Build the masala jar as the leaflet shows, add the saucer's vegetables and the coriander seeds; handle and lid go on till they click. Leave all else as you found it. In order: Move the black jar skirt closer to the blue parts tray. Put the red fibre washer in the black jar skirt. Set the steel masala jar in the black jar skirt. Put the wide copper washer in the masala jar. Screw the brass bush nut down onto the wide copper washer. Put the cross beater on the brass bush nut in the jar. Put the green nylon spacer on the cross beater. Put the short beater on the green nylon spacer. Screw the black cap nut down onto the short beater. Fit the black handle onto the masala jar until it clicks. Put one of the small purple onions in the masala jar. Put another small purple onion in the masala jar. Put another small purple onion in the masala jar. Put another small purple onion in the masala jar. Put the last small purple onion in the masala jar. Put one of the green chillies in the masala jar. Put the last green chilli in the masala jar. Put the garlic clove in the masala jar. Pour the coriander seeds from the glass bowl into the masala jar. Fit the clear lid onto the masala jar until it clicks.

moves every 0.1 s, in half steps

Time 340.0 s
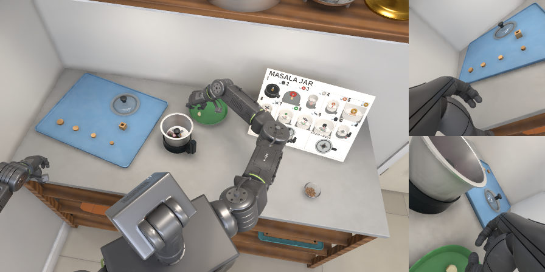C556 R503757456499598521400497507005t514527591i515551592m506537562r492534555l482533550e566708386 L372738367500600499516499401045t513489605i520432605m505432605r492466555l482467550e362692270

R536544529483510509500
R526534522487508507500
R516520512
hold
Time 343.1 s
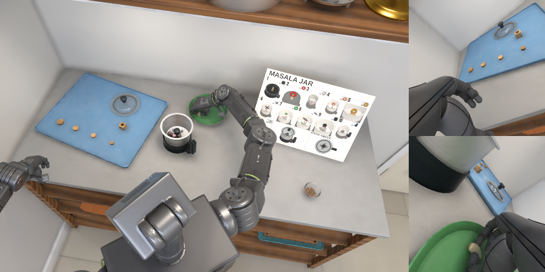C556 R506773461490599512401489511005t515526589i516550592m506537559r492534553l482533548e558716388 L372738367500600499516499401045t513489605i520432605m505432605r492466555l482467550e362692270

Ri500496498r500500498l501500498
Rm500500497r500500498l500500498
hold
Rm500500498r500501498l500500498
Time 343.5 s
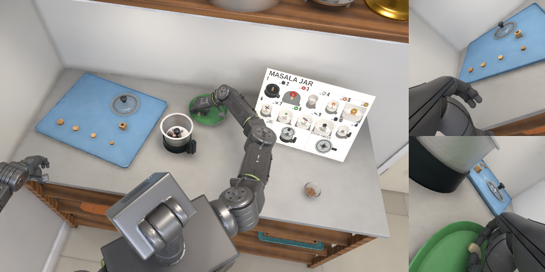C556 R506772461490599512401489511005t515526590i515549591m506537555r492534550l482533546e558716388 L372738367500600499516499401045t513489605i520432605m505432605r492466555l482467550e362692270

R500492497
R500486497
R500478497
R501472499t500505498r499501499l500501500
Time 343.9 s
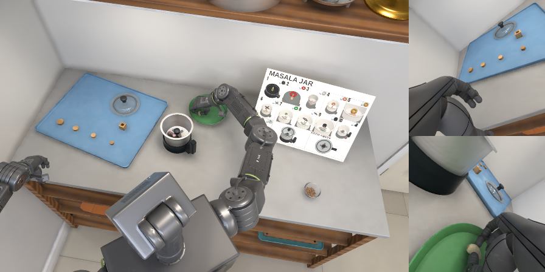C556 R506771461490599512401489511004t515526590i515549591m506537554r492534549l482533544e559716387 L372738368500600499516499401045t513489605i520432605m505432605r492466555l482467550e362692270

R501452499
R500432494
R488416478
R476410458499500499500
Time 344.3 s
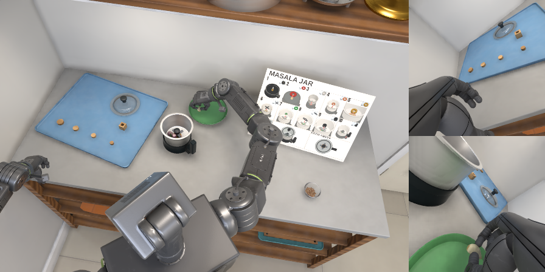C556 R506762460490599512401489511004t514527590i515549591m506537554r491535548l482534544e562712387 L372738368500600499516499401045t513489605i520432605m505432605r492466555l482467550e362692270

R466412437497502497500
R459418425496502496500
R454420418494502497500
R451422415494502497500e531466488
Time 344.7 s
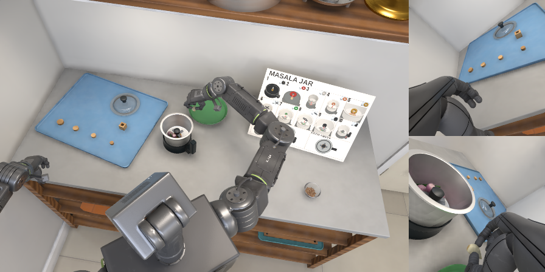C556 R499747448493599510401491512004t514527590i515549591m506537554r491535548l482534544e570707385 L372738367500600499516499401045t513489605i520432605m505432605r492466555l482467550e362692270

R451422415494502497500e525464491
R451424415494502497500
R453424413494502497500
R451426412494504497500
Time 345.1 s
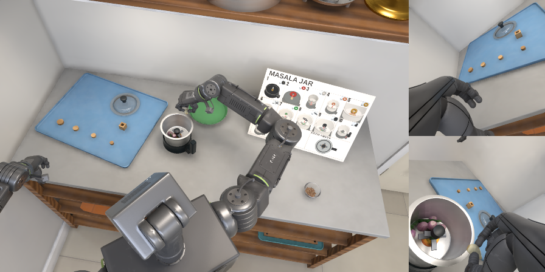C556 R493737437495599509401493514004t514527590i515549591m506537554r491535548l482534544e574701383 L372738367500600499516499401045t513489605i520432605m505432605r492466555l482467550e362692270

R450430411496504496500
R450446411496504496500
R457490423
R468538441
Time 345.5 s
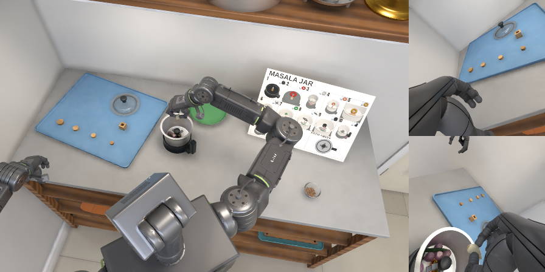C556 R484729422497600507401496516004t514527590i515549591m506537554r491535548l482534544e574699384 L372738367500600499516499401045t513489605i520432605m505432605r492466555l482467550e362692270

R481578465497500500500
R491598483
R498602493
R501596496
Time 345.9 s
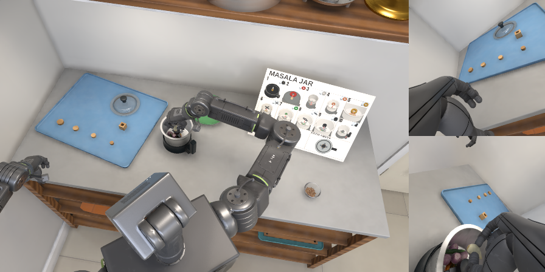C556 R482744419497600505401496516004t514527590i515549591m506537554r491535548l482534544e574703383 L372738368500600499516499401045t513489605i520432605m505432605r492466555l482467550e362692270

R501568496
hold
hold
hold
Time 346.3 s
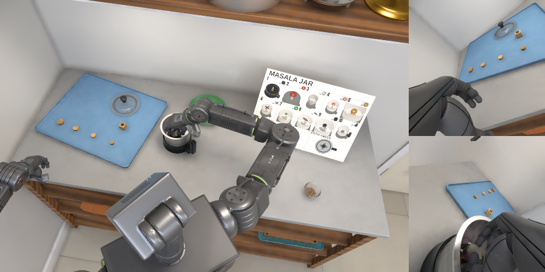C556 R482751419497600506401496516004t514527590i515549591m506537554r491535548l482534544e574706382 L372738367500600499516499401045t513489605i520432605m505432605r492466555l482467550e362692270

hold
hold
Rt500502499i500499500
R501492499t501500500i500499500
R501476499t500499500i500501500
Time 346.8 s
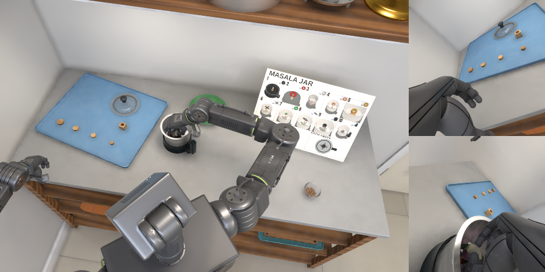C556 R482750419497600506401496516004t515526590i515549591m506537554r491535548l482534544e574706382 L372738367500600499516499401045t513489605i520432605m505432605r492466555l482467550e362692270

R500458500500502500500t500498500i500502500
R500438503500510503500t500497500i500503500e503474503
R500428508499524504500t500497500i500503500e503472503
R502426518499542507500t499495500i499507500m500500503r500500501l500500501
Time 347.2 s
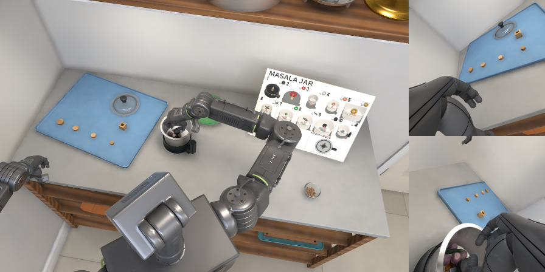C556 R482741420496600506403495523009t514523590i515552591m506537555r491535548l482534544e574702383 L372738367500600499516499401045t513489605i520432605m505432605r492466555l482467550e362692270

R502430527497558511500i499507500m500500505r500500503l500500503
R501440528497562511500m500500505r500499503l500499503
R501452525497558511500m500500505
R500468517499540507500r500500502
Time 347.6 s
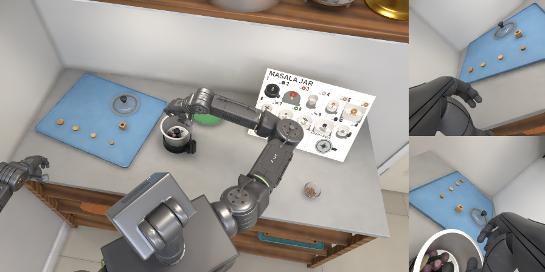C556 R482732424493600506415491553015t514520590i514558591m506537561r491534552l482533547e575700383 L372738367500600499516499401045t513489605i520432605m505432605r492466555l482467550e362692270

R500482508500522506500r500500502l500500501
hold
Rr500500502l501500501
Rl501500501
Rl501500501
Rl500500501
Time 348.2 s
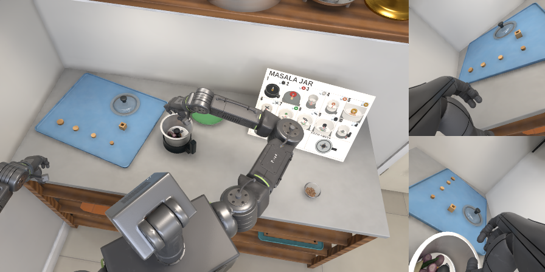C556 R482731425491599506419489558016t514520590i514559591m506537562r491535554l482533549e575699383 L372738367500600499516499401045t513489605i520432605m505432605r492466555l482467550e362692270

Rr500499501l500500501 B500501494
B501504483
B503507470
B504509458
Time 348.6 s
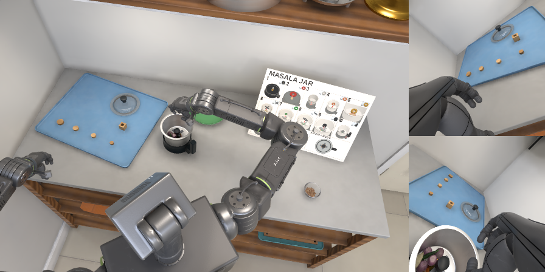C556 R488731425491599507422489561016t514520590i514559591m506537562r491534555l482533550e578699378 L375738373500600499511499401045t513489605i520432605m505432605r492466555l482467550e360692276

B505511447
B505513438
B506515431
B506516426
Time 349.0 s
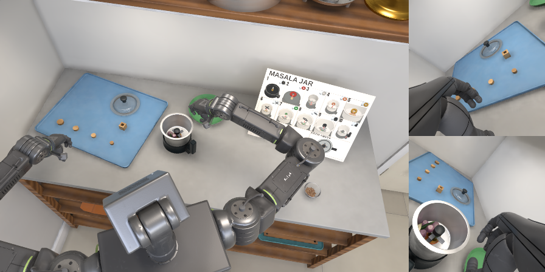C556 R504731424493599508432489572016t514520590i514559591m506537562r491534555l482533550e588699362 L385738389500600499497499400045t513489605i520432605m505432605r492466555l482467550e356692299

B507517423
B507517421
B507516422
B507515426
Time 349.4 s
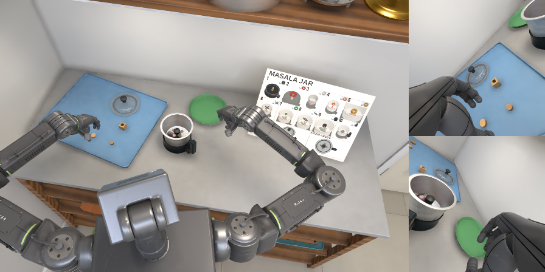C556 R532731416495599509452489587016t513520590i514559591m506537562r491534555l482533550e597699337 L408738412500600499471499404045t513489605i520432605m505432605r492466555l482467550e356692330

B506515431
B505513438
B505511447
B504509458
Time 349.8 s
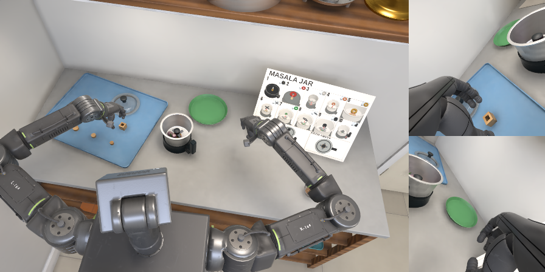C556 R549731407497599510468489594016t514520590i514559591m506537562r491534555l482533550e600699317 L426738424500600499456499410045t513489605i520432605m505432605r492466555l482467550e362692353

B503507470
B501504483
hold
hold
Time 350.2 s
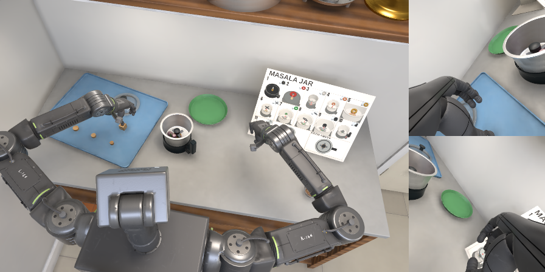C556 R556731402497599510475489596016t514520590i514559591m506537562r491534555l482533550e600699310 L435738429499600499449499414045t513489605i520432605m505432605r492466555l482467550e365692361

hold
hold
hold
hold
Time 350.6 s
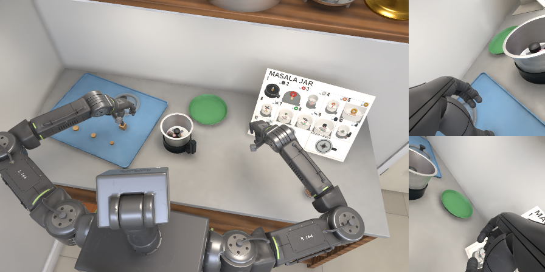C556 R556731402497599510475489596016t514520590i514559591m506537562r491534555l482533550e600699310 L435738428499600500449499414045t513489605i520432605m505432605r492466555l482467550e365692361

hold
Rt501500501i500501501m499500501
Rt501497506i500506507m499500507
Rt501487513i501516513m499506524
Rt500476513i502525512m499528539
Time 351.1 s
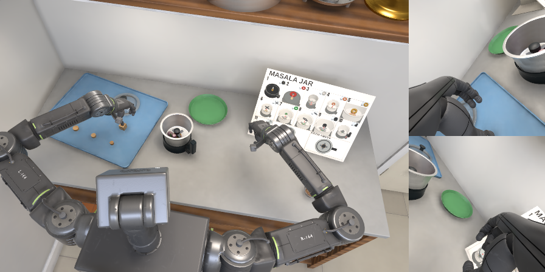C556 R556731402497599510475489596029t515513600i514570602m504538577r491534555l482533550e600699310 L435738428499600500449499414045t513489605i520432605m505432605r492466555l482467550e365692361

Rt501473507i504524505m501548535
Rt498482501i502513500m501546520
Ri504505499m501528504
Rt498497499m500513500
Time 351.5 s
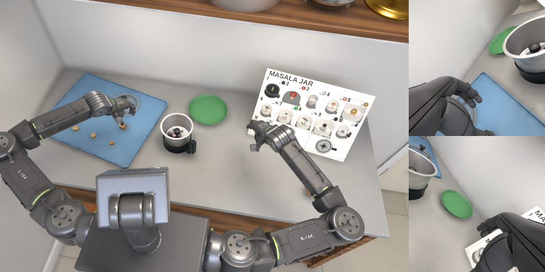C556 R556731402497599510475489596081t513490604i519589604m505586605r491534555l482533550e600699310 L435738428499600500449499414045t513489605i520432605m505432605r492466555l482467550e365692361

hold
Rm500503500
R506496494500500502500i500499500
R521490487500502504500
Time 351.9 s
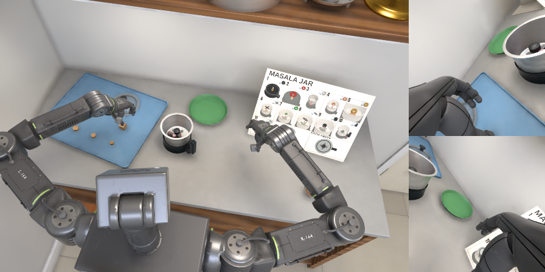C556 R557731402497599510475489596081t513489603i520588604m505590605r491534555l482533550e600699310 L435738428499600500449499414045t513489605i520432605m505432605r492466555l482467550e365692361

R546496475497504510500t500501500m500499500
R579512457495508516500
R606532443493510522500
R623544434492512524500
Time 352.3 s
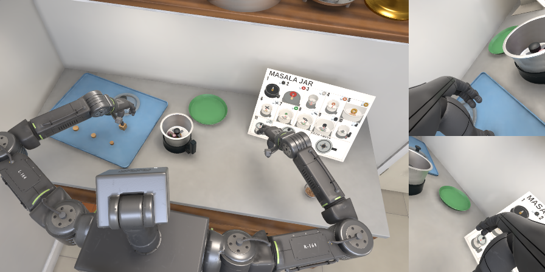C556 R569733396489599508480490597081t513490603i520588604m505589605r491534555l482533550e602698301 L435738428500600500449499414045t513489605i520432605m505432605r492466555l482467550e365692361

R629550430490512525500
R631550430490514525500
R631550431490514527500
R633550431492514526500
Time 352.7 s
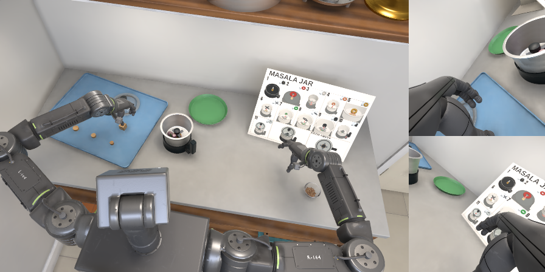C556 R586740386476597504487492599081t513490603i520588604m505589605r491534555l482533550e603695287 L435738428500600500449499414045t513489605i520432605m505432605r492466555l482467550e365692361

R633550429492514526500
R631552429492514526500
R631552429492512526500
R629552430492512526500
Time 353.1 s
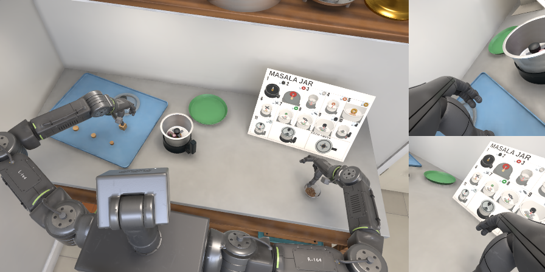C556 R609750374461592502496496600081t513490603i520588604m505589605r491534555l482533550e603694283 L435738428499600500449499414045t513489605i520432605m505432605r492466555l482467550e365692361

R621548434492512524500
R602540445493510520500
R573530457495508516500
R542518475
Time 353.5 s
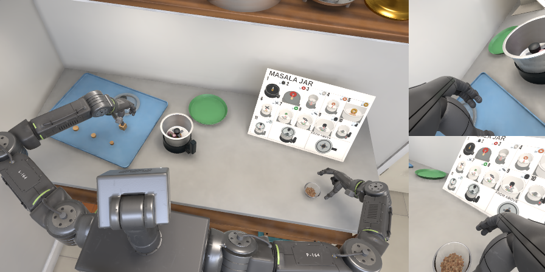C556 R625756365451587501502499600081t513490603i520588604m505589605r491534555l482533550e603698287 L435738428499600500449499414045t513489605i520432605m505432605r492466555l482467550e365692361

hold
hold
hold
hold
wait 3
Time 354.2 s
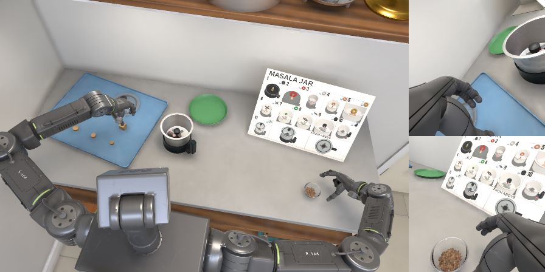C556 R626757365450587501502500600081t513490603i520588604m505589605r491534555l482533550e603699288 L435738428499600500449499414045t513489605i520432605m505432605r492466555l482467550e365692361

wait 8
R480512499t500505501i500497501m500499500
R464528500t500508501i500492501m500496500
R454540499t500507501
R454542499m500495500
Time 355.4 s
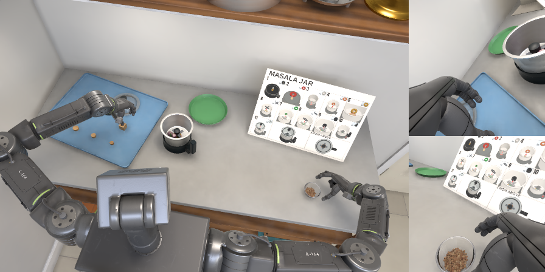C556 R623760365450587501502500600074t513497604i520581605m505586605r491534555l482533550e603698286 L435738428499600500449499414045t513489605i520432605m505432605r492466555l482467550e365692361

R462538497m500495500
R470530498t500502500m500500499
R480518499t499500500m500497500
R488508499
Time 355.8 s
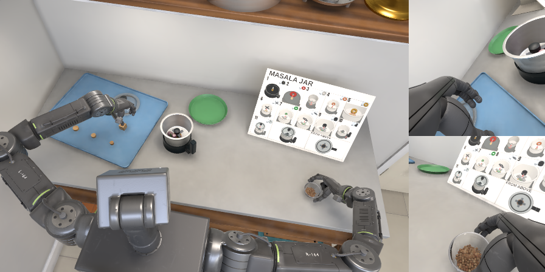C556 R617766365450587501502500600071t513499604i520580605m505583605r491534555l482533550e603699285 L435738428499600500449499414045t513489605i520432605m505432605r492466555l482467550e365692361

Rt500499500
Rm500499500
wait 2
Rt500506500i500495500m500495500
R498500498
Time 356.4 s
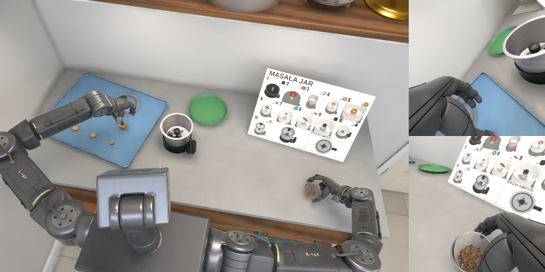C556 R617766365450587501502500600068t513499604i520579605m505580605r491534555l482533550e603699285 L435738428499600500449499414045t513489605i520432605m505432605r492466555l482467550e365692361

Rt500506500i500495500m500495500
Rt500506500i500495500m500495500
Rt500506500i500495500m500495500
Rt500501500i500499500m500495500
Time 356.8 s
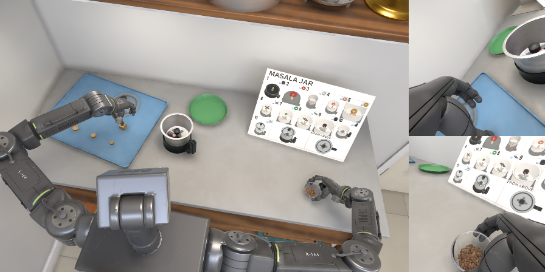C556 R617766365450587501502500600056t513505604i520574605m505573605r491534555l482533550e603699285 L435738428499600500449499414045t513489605i520432605m505432605r492466555l482467550e365692361

Rm500495500
Rm500495500
Rt500503500i500498500m500499500
Rt500510500i500496500m500498499r500500499l500500499
Rt501516500i500493500m500496499r500500497l500500498
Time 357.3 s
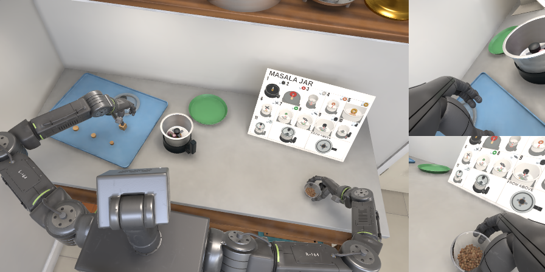C556 R617766365450587501502500600054t512505604i520573605m505570605r491534555l482533550e603699285 L435738428499600500449499414045t513489605i520432605m505432605r492466555l482467550e365692361

Rt501516499m500494499l501500498
Rt501515499i499492500m500491499l501501498
Rr500500498l501501498
Rr500500498
